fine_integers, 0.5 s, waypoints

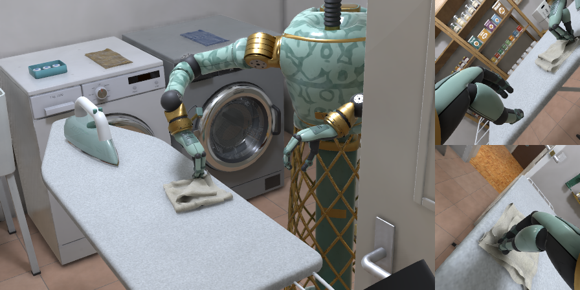R 306 -303 902, 0 0 -100, 68 73 0, 0, tips 12 40 104, 17 46 106, 4 37 104. L 366 -32 986, 27 -31 -91, -57 71 -41, 32, tips 13 -17 105, 18 -62 106, 3 -62 105. Camera 1613 223 1642, -85 -30 -42, -31 95 -6
30630,-30310,90219,-11554,-29172,-20,0,1211,4046,10435,1707,4591,10647,361,3716,10381,36573,-3204,98630,-9786,27643,-5775,3198,1266,-1714,10451,1790,-6156,10559,303,-6188,10512

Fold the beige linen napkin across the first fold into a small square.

30636,-30319,90221,-11553,-29172,-22,2461,1313,1994,10451,1783,5795,10585,350,5663,10485,36552,-3224,98637,-9784,27644,-5791,3190,1272,-1689,10443,1786,-6162,10557,307,-6194,10508
